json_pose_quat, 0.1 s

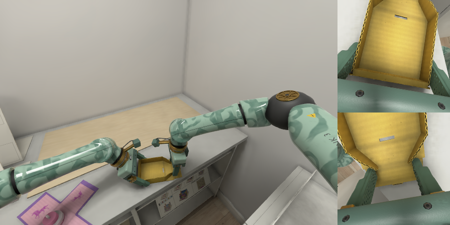R 504 -98 20, 0 10 -99, 100 -1 0, 56. L 507 23 16, -1 -62 -79, -100 1 0, 98. Base. Camera 178 -16 530, 81 -15 -56, -18 -98 0
{"right": {"position": [0.504, -0.098, 0.020], "rotation": [0.035, -0.710, -0.702, -0.036], "gripper": 0.056}, "left": {"position": [0.507, 0.023, 0.016], "rotation": [0.232, 0.664, -0.673, 0.229], "gripper": 0.098}, "base": [0.000, 0.000, 0.000]}

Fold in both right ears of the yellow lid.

{"right": {"position": [0.504, -0.095, 0.021], "rotation": [0.038, -0.710, -0.702, -0.039], "gripper": 0.046}, "left": {"position": [0.507, 0.022, 0.013], "rotation": [0.231, 0.664, -0.673, 0.228], "gripper": 0.094}}
